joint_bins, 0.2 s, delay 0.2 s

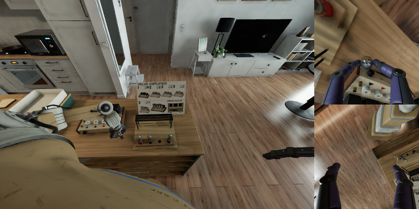R joints 130 39 -105 122 -83 32 81, 318 -257 1278, 0 0 -100, 0 100 0, 126, tips 0 -74 146, 0 74 147. L joints 15 55 -39 96 -72 -47 86, 276 445 905, 7 18 -98, -93 36 0, 27, tips 0 23 146, 0 -21 147. Torso joints 713. Base. Head 29 46. Camera 85 40 1583, 61 33 -72, 48 -88 0

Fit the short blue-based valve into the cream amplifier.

128 128 128 128 128 128 128 255 128 128 128 128 128 128 129 128 129 130 123 128 132 23 128 128 128 128 128 128 128 128 128 128 128 128
